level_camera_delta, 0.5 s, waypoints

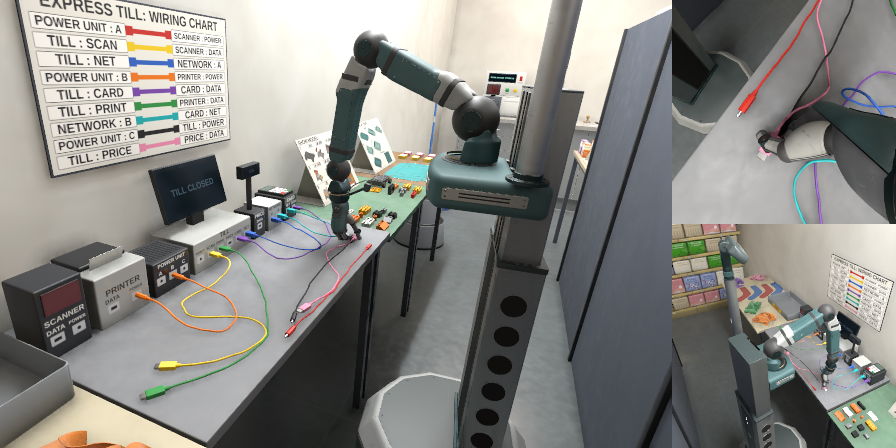R 72 532 1271, 38 79 47, -38 60 -70, 0, tips 51 45 116, 20 41 116, 5 37 70. Base. Camera 1343, 2 36 93, 100 -5 0

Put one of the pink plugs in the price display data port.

R497495501500500500500t496502501i500503501m500500500 B500500500
